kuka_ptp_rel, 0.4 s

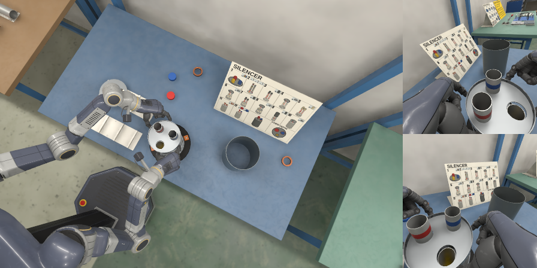R joints 72 26 -61 123 17 -85 59, 480 -286 221, 38 37 -85, 72 -70 1, 51, tips 15 2 125, 15 92 126, 6 44 74, -10 40 66, -22 39 60. L joints -30 62 6 46 28 -77 -8, 565 -196 223, -31 -34 -89, -72 69 -1, 50, tips 12 -3 124, 12 -92 125, 7 -45 63, -10 -43 57, -22 -41 51. Torso joints 590. Base. Camera 433 -456 1260, 16 8 -98, 46 -89 1

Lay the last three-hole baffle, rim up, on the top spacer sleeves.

R: PTP_REL {A1 0.09, A2 -0.24, A3 0.10, A4 0.02, A5 -0.05, A6 0.04, A7 -0.28}
R: GRIP(36.5)
R: SET_thumb({thumb_x -7.4, thumb_y -1.4, thumb_z 1.0})
R: SET_index({index_x -1.2, index_y 2.3, index_z -0.2})
R: SET_middle({middle_x 0.0, middle_y -0.2, middle_z -2.6})
R: SET_ring({ring_x 0.1, ring_y -0.1, ring_z -3.0})
R: SET_little({little_x 0.7, little_y 0.3, little_z -3.5})
L: PTP_REL {A1 -0.05, A2 -0.19, A3 -0.17, A4 0.20, A5 -0.22, A6 0.06, A7 0.02}
L: GRIP(37.1)
L: SET_thumb({thumb_x -0.8, thumb_y 10.6, thumb_z 0.8})
L: SET_index({index_x -0.2, index_y -10.4, index_z -0.1})
L: SET_middle({middle_x 0.0, middle_y 0.0, middle_z 2.1})
L: SET_ring({ring_x 0.9, ring_y 0.2, ring_z 1.0})
